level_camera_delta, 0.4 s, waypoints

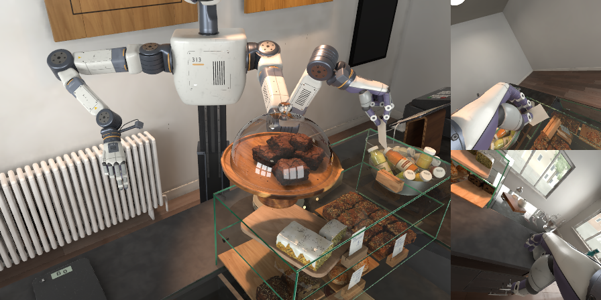R -370 747 1058, 5 98 -17, 28 -17 -95, 78, tips 15 0 125, 24 93 125, 7 93 126, -10 40 66, -21 39 59. L 412 437 890, 33 93 -19, -95 33 -3, 0, tips 15 -40 124, 23 -53 125, 6 -52 125, -10 -42 58, -21 -41 53. Base. Camera 929, -1 51 86, 100 1 0

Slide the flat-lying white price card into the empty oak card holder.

R500500500t500500500i500500500m500500500r500500500l500500500 L529531487488470517500t501496499i499503499m500502499r500499499l501500500 B500500500
